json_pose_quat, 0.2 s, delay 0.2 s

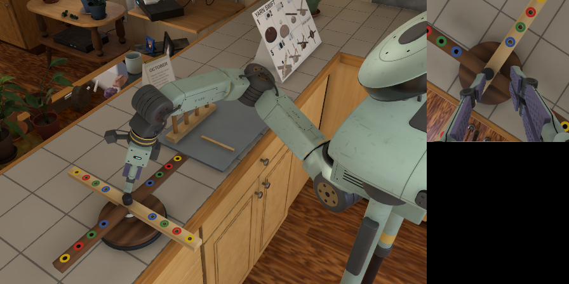R 638 354 146, 27 23 -94, 65 -76 0, 39. Base. Camera -13 738 869, 52 -56 -64, -75 -66 -3
{"arm": {"position": [0.638, 0.354, 0.146], "rotation": [0.060, -0.923, -0.340, -0.169], "gripper": 0.039}, "base": [0.000, 0.000, 0.000]}

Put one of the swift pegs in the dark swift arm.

{"arm": {"position": [0.669, 0.267, 0.145], "rotation": [0.046, -0.950, -0.256, -0.174]}}
